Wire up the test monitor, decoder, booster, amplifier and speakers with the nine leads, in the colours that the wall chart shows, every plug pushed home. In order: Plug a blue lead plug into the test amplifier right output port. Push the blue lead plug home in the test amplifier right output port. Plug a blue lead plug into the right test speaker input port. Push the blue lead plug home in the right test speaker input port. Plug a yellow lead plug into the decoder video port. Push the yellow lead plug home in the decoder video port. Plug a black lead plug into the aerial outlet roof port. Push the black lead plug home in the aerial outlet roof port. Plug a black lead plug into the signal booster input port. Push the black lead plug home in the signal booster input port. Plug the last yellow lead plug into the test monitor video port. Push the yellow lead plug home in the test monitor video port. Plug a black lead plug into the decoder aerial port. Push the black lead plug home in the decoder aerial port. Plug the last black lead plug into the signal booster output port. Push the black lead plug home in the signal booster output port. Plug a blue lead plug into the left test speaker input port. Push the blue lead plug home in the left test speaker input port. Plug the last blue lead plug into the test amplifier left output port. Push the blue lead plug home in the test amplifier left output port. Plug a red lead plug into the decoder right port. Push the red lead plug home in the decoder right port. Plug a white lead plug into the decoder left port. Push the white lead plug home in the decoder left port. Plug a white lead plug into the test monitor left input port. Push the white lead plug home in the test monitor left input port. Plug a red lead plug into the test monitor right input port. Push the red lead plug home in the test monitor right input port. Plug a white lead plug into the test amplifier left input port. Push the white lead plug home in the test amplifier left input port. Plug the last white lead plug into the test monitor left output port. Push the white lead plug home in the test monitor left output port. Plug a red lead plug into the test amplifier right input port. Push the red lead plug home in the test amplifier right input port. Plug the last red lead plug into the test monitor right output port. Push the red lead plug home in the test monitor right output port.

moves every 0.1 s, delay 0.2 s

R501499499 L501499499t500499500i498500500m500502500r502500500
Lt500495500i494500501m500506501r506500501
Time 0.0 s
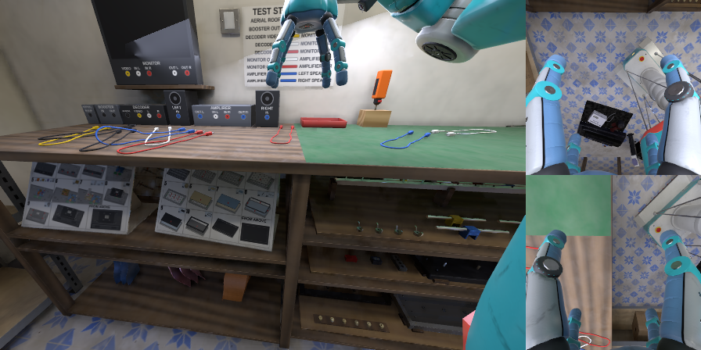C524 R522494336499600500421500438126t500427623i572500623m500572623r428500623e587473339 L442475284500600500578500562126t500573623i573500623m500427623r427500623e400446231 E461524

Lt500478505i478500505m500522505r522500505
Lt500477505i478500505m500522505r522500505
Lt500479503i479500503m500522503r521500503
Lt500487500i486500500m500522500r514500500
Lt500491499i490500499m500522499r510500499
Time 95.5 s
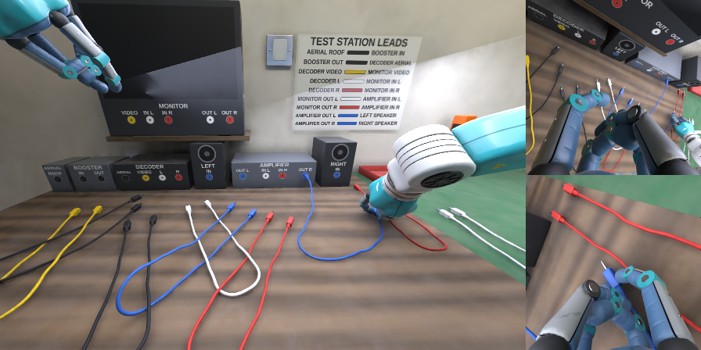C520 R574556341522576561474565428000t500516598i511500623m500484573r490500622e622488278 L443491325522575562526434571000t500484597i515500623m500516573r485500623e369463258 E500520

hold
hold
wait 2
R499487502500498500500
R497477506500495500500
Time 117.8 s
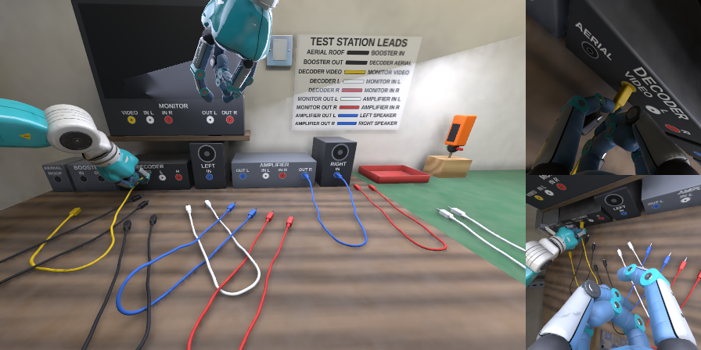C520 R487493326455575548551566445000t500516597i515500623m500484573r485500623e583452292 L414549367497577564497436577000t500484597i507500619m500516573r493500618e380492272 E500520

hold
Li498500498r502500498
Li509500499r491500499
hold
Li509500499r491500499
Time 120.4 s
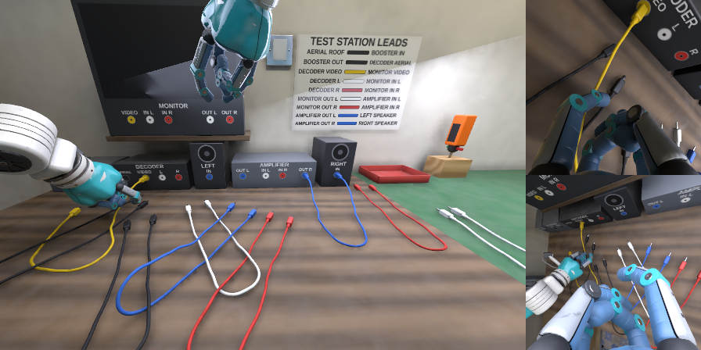C520 R487493326455575548551566445000t500516598i515500623m500484573r485500623e583452292 L424550341502576565503435576000t500484597i515500623m500516573r485500623e371492261 E500520

L500503511
L501508521
L502511519
L501510512
L500508504
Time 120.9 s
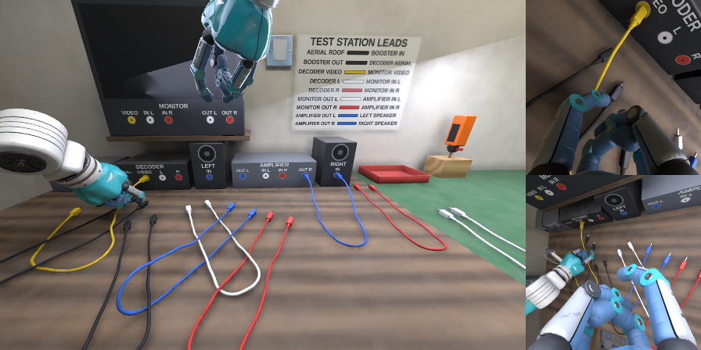C520 R487493326455575548551566445000t500516597i515500623m500484573r485500623e583452292 L425553347502577564503436577000t500484597i515500623m500516572r485500623e374494264 E500520

L500506500
L500503499
hold
L500499499
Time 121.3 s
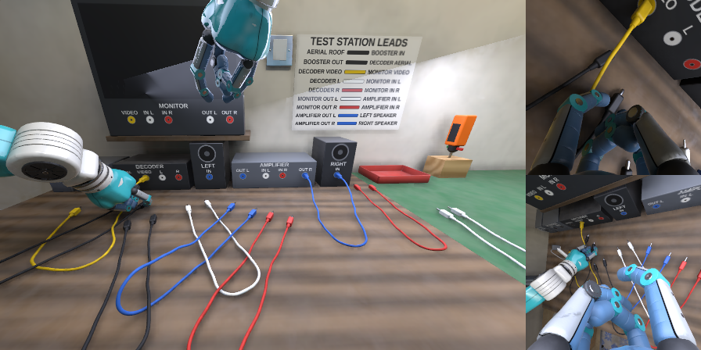C520 R487493326455575548551566445000t500516597i515500623m500484573r485500623e583452292 L425557349502576564503436576000t500484597i515500623m500516572r485500623e375496265 E500520

hold
Li490500499r510500499
Li483500492r517500492
Li482500490r518500490
Li482500489r518500489
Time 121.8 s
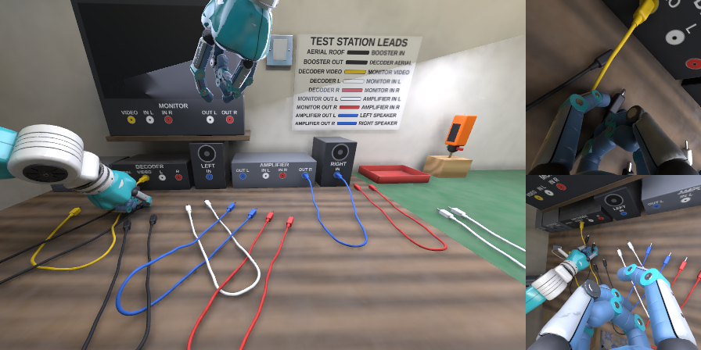C520 R487493326455575548551566445000t500516597i515500623m500484573r485500623e583452292 L425557349502576564503436576000t500484597i511500623m500516572r489500623e375497265 E500520

Li482500489r518500489
hold
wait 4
L500484499
L500468500
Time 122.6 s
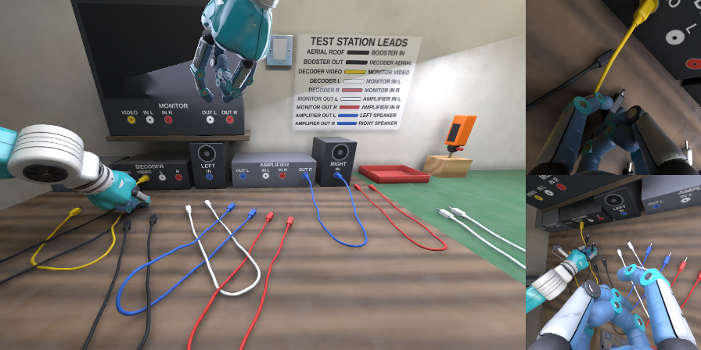C520 R487493326455575548551566445000t500516598i515500623m500484572r485500623e583452292 L425557349502576564503436576000t500484597i510500623m500516573r490500623e375497265 E500520

L500454500e494473501
L500449499e494471500
L499445500501500500500e495472499
L499445500e496471499
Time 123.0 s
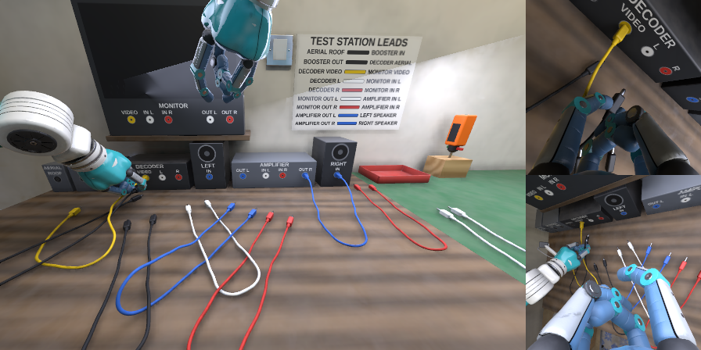C520 R487493326455575548551566445000t500516597i515500623m500484573r485500623e583452292 L425540349502576565503435576000t500484597i510500623m500516572r490500623e373487265 E500520

L499445500501500500500
L499445500501499500500
L499444500501499500500
L499445500501500500500
